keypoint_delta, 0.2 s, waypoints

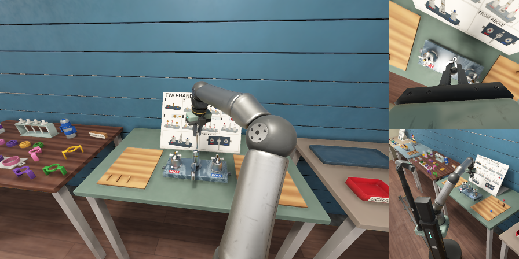R 12 388 653, -7 99 15, 92 0 39, 14. Base. Camera 595, 0 49 87, 100 0 0

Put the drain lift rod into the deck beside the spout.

R500518500513500506487500494 B500500500
